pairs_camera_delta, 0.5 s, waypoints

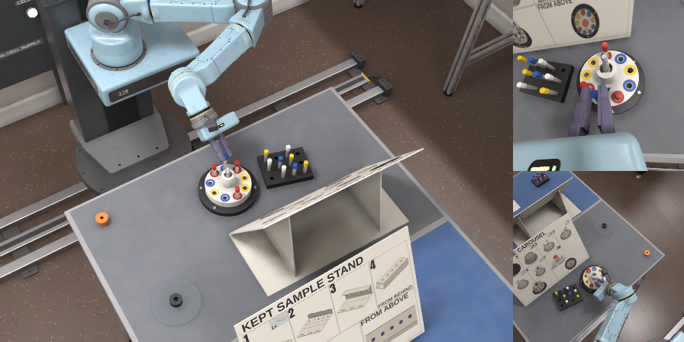R -85 -39 1665, 46 88 14, -80 47 -36, 10. Camera 1445, 3 -57 -82

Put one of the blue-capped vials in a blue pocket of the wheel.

position x=+0 y=+11 z=+16 grip=-10
